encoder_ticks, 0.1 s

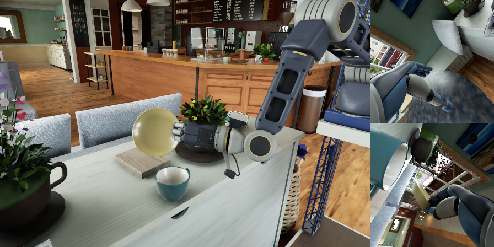R joints 9 64 0 91 56 -77 -85, 785 -411 158, -11 -96 -25, 91 -20 36, 0, tips 11 34 104, 17 45 105, 4 44 105, -11 48 101. L joints -16 -6 -9 126 -13 24 18, 599 87 380, 0 0 -100, -100 0 0, 81, tips 13 10 103, 18 -89 104, 3 -89 105, -11 -90 102. Torso joints 612. Camera 1159 29 408, -63 -69 -35, -74 67 2
2150,2782,2053,3079,2686,1173,1083,0,11,34,104,17,45,105,4,44,105,-11,48,101,1862,1974,1949,3480,1898,2324,2247,81,13,10,103,18,-89,104,3,-89,105,-11,-90,102,612

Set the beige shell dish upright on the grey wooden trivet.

2179,2782,2071,3063,2690,1176,1155,0,14,58,92,16,31,98,4,40,103,-10,41,97,1862,1975,1949,3481,1898,2324,2248,81,13,10,103,18,-89,104,3,-89,105,-11,-90,102,612
